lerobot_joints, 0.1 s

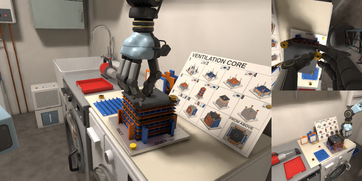R joints 73 19 56 127 -23 44 -166, 498 -195 202, 0 0 -100, -96 27 0, 21, tips 0 -20 175, 30 14 176, 0 24 179, -30 15 176. Torso joints 529. Base. Camera 92 -519 402, 71 60 -36, 65 -76 3
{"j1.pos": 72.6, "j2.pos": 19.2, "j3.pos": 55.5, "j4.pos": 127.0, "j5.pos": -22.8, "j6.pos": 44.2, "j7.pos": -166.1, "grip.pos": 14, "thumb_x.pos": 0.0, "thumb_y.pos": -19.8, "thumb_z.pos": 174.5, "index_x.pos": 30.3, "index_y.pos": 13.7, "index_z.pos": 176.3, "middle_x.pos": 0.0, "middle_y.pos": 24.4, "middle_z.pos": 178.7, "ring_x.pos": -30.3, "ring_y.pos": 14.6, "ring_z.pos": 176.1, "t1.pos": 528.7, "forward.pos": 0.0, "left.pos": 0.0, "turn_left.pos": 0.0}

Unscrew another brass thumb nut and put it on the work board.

{"j1.pos": 70.8, "j2.pos": 18.5, "j3.pos": 56.8, "j4.pos": 125.9, "j5.pos": -21.8, "j6.pos": 45.8, "j7.pos": -157.6, "grip.pos": 4, "thumb_x.pos": 0.0, "thumb_y.pos": -12.5, "thumb_z.pos": 172.5, "index_x.pos": 30.3, "index_y.pos": 13.5, "index_z.pos": 176.4, "middle_x.pos": 0.0, "middle_y.pos": 14.2, "middle_z.pos": 175.5, "ring_x.pos": -30.3, "ring_y.pos": 14.5, "ring_z.pos": 176.1, "t1.pos": 528.7, "forward.pos": 0.2, "left.pos": -0.1, "turn_left.pos": 0.0}
